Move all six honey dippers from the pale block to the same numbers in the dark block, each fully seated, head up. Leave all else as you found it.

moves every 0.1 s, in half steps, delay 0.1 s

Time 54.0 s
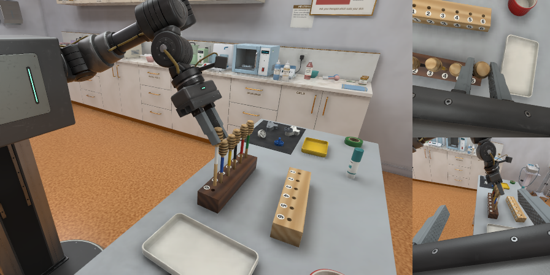C525 R435516314552512585581460456110e347546259 L509557370550581468447500415024e477491451

L500502502500500502500
hold
hold
L498502500
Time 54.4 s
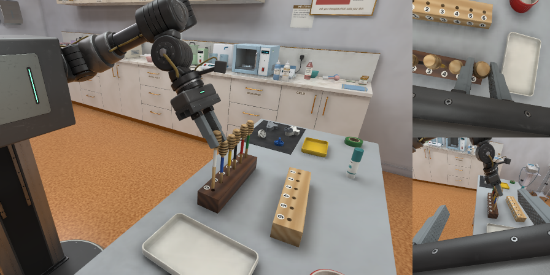C525 R435517314552512585581460456110e347546259 L509558370549581468447499415024e477491452

L498504500498500498500
L498508500
L500510500
L500512500
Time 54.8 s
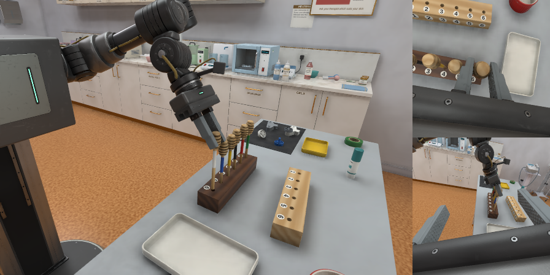C525 R436517314552512585581460456110e347546259 L509559370550580468447499415024e478492452

L500514500
L500514500
L498514500
L500512500
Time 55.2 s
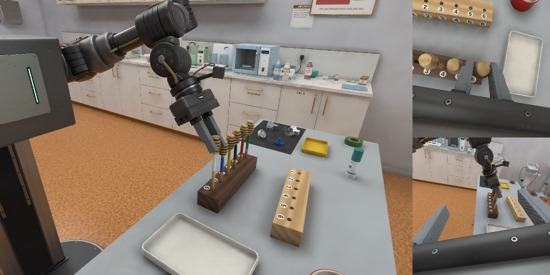C525 R435517314552512585581460456110e347546259 L509561370550580468447499415024e478493451

L500512502
L500512502
L500512500
L500514500
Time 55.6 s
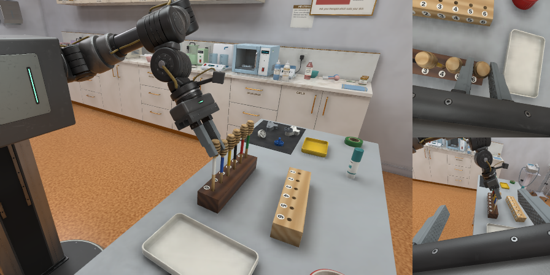C525 R436517314552512585581460456110e347546259 L509564370550580468447499415024e479495452

L500514500
L498512500
L498510500
L500506500
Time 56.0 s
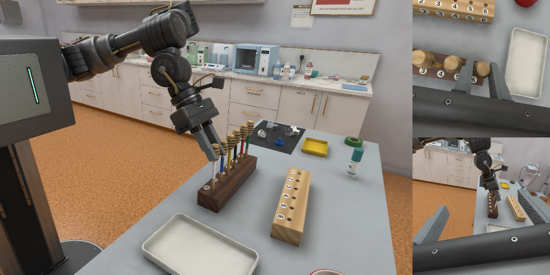C525 R436517314552512585581460456110e347546259 L509567370550580468447499415024e479496451

hold
L500500500
hold
hold
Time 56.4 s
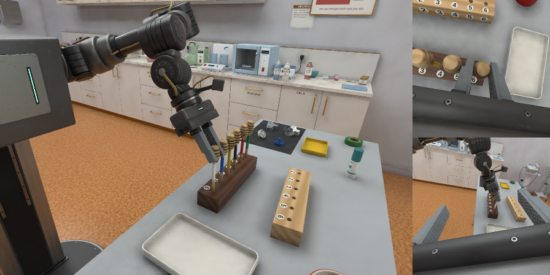C525 R436517314552512585581460456110e347546259 L509567370550580468447499415024e480497451

hold
hold
hold
L500500500500500500510
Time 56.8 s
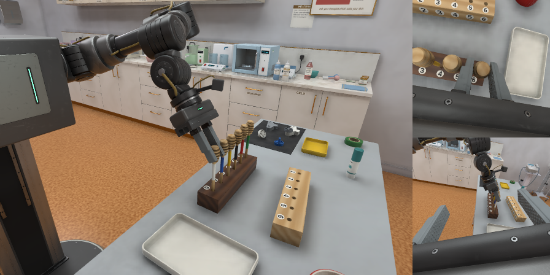C525 R436517314552512585581460456110e347546259 L509567370550580468447499415024e480497451

L500500500500500500507
hold
hold
L500498500
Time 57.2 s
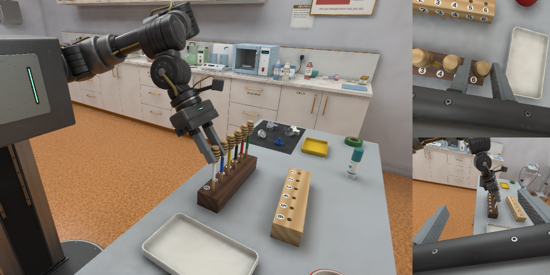C525 R436517314552512585581460456110e347546259 L509567370550580468447499415031e480497451

L500482502
L500462502
L500440500
L498430500
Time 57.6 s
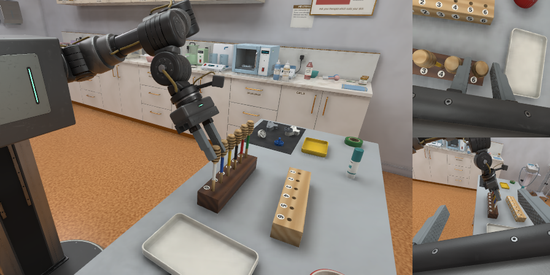C525 R436517314552512585581460456110e347546259 L509564370550580468447499415031e479495451

L494418503
L487412511e469436511
L472410524e458420522
L457416534e449412534
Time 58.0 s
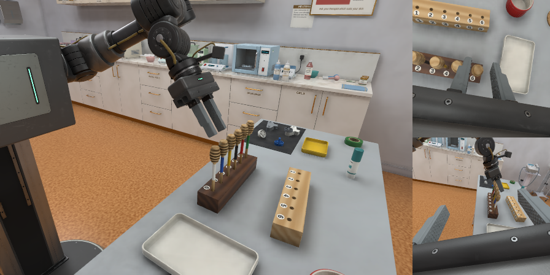C525 R436517314552512585581460456110e347546259 L508549371550580468447499415031e475486453

L455436536e457434534
L465456529e469458527
L480480516
hold
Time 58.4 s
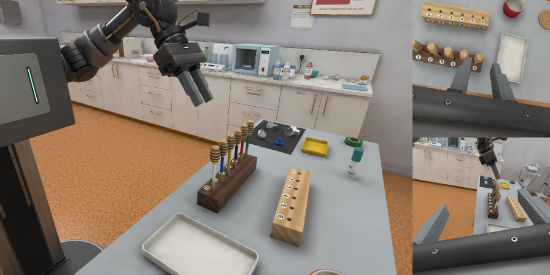C525 R435516314552512585581460456110e347546259 L500536377550580468447499415031e467473460

hold
hold
hold
hold
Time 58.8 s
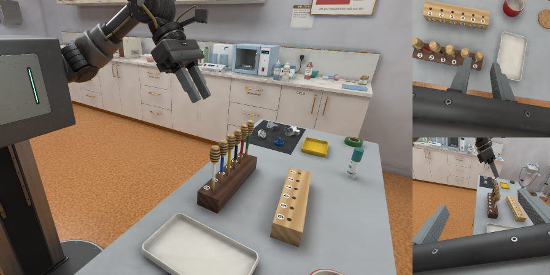C525 R436517314552512585581460456110e347546259 L499535378550580468447499415031e466472460

hold
hold
hold
hold
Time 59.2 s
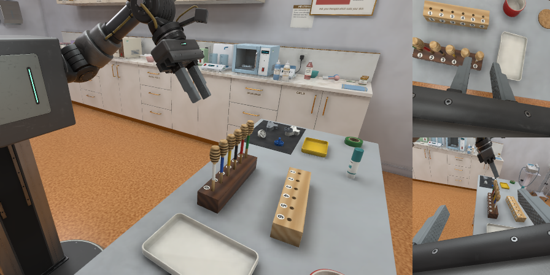C525 R436517314552512585581460456110e347546259 L499535378550580468447499415031e466472460

hold
hold
hold
hold
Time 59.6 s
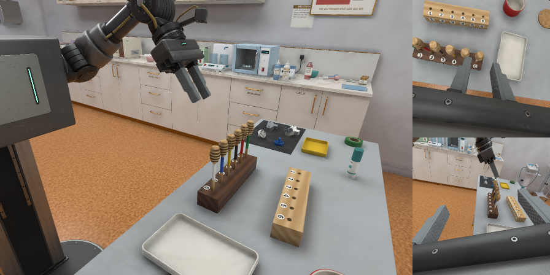C525 R435517314552512585581460456110e347546259 L499535378550580468447499415031e466472460

done
